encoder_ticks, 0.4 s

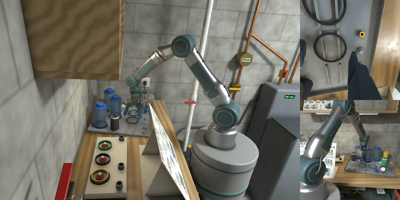R joints 3 37 100 -2 54 -97, 543 -37 53, -19 -2 -98, -98 -9 19, 90. Torso joints 196. Base. Camera 51 1014 720, 34 -84 -42, -91 -40 7
2085,2464,3189,2022,2662,945,90,196,0,0,2048

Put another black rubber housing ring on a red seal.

2083,2501,3182,2020,2638,944,90,196,0,0,2048
